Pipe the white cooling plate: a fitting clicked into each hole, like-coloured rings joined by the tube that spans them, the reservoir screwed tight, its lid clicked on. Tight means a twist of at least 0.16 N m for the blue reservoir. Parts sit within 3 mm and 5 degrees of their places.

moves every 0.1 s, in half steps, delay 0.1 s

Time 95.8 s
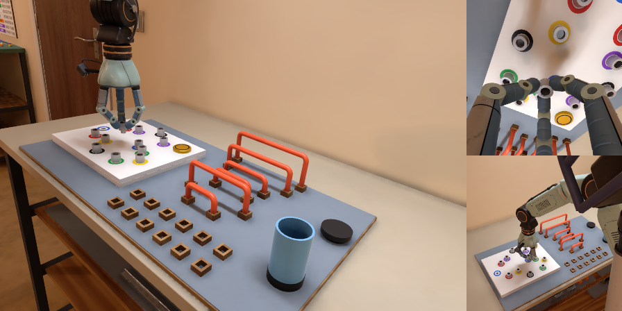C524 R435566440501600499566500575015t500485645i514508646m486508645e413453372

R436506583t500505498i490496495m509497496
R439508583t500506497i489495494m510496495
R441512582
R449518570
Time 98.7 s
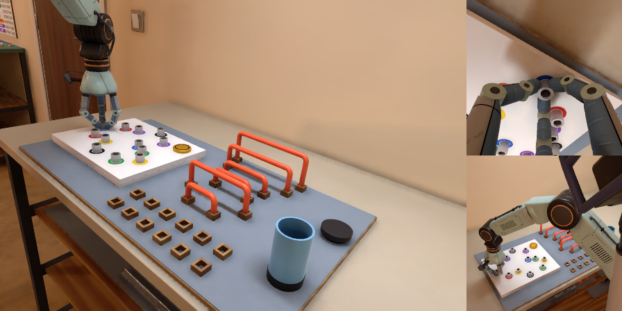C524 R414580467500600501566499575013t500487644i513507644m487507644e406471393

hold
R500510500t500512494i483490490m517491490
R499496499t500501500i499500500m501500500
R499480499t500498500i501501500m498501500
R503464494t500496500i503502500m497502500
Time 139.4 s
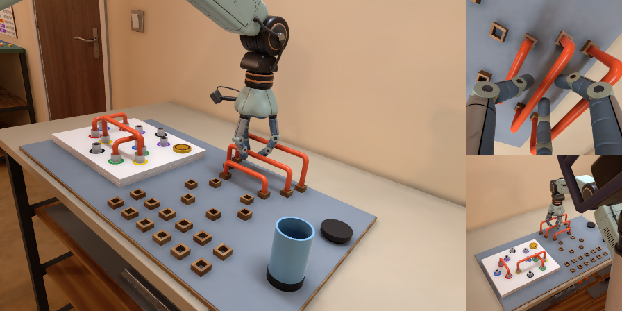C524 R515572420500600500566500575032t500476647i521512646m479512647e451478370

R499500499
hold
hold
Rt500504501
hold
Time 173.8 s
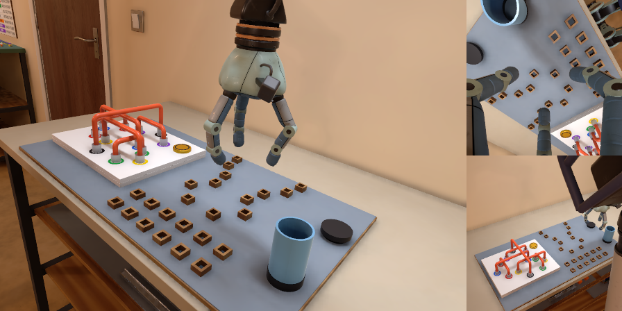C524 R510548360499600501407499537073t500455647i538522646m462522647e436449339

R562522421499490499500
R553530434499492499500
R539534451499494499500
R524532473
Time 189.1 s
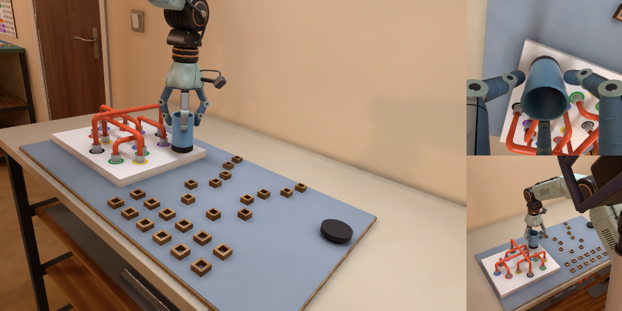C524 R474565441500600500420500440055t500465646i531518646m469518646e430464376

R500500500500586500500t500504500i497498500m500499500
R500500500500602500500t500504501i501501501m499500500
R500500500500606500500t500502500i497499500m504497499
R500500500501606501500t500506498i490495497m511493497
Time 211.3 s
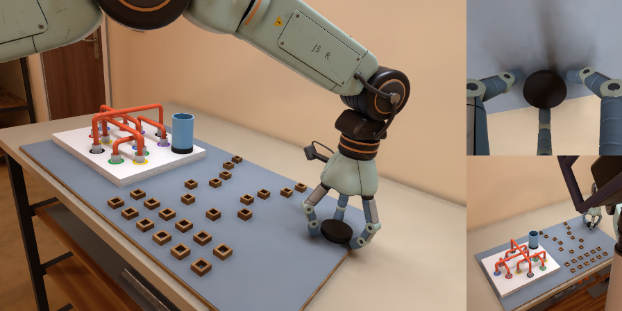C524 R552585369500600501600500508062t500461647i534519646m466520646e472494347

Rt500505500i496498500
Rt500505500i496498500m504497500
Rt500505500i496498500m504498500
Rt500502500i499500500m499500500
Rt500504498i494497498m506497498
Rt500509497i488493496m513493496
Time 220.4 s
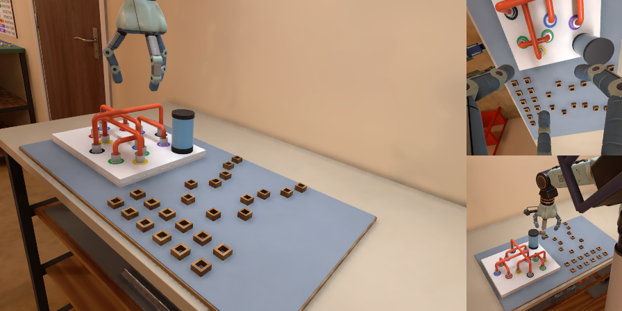C524 R455536420500600500600500508085t500450646i544525646m457525646e412442351

hold
hold
hold
hold
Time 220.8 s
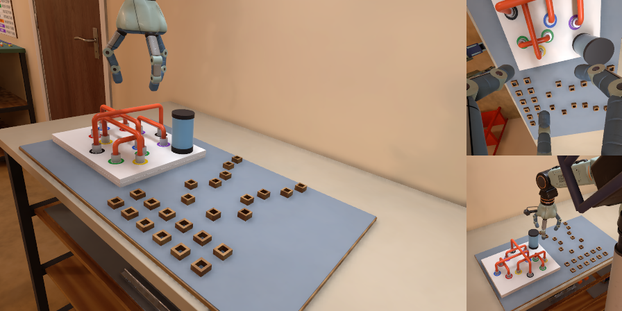C524 R455536420500600500600500508085t500450646i544525646m457525646e412442351

done
